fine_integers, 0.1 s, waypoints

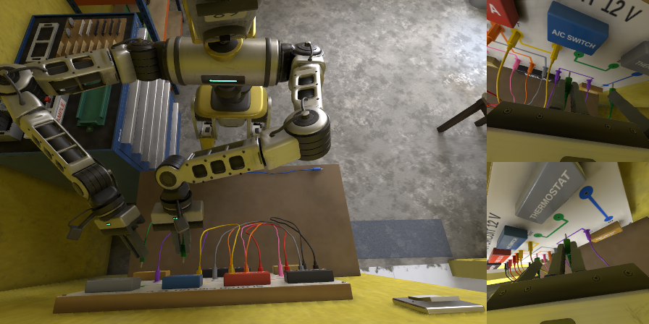R 552 -193 311, 70 40 -59, 1 -83 -56, 12. L 540 -85 320, 71 1 -71, 10 -99 8, 12. Base. Camera 552 64 952, -36 -1 -93, -2 100 0
55249,-19261,31143,-23846,2804,-9784,1173,53955,-8525,31962,28621,1952,11888,1184,0,0,0

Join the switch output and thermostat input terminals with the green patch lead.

56249,-19027,31568,-23988,3059,-9922,17,55491,-9055,31830,28655,2316,11948,27,84,12,-8
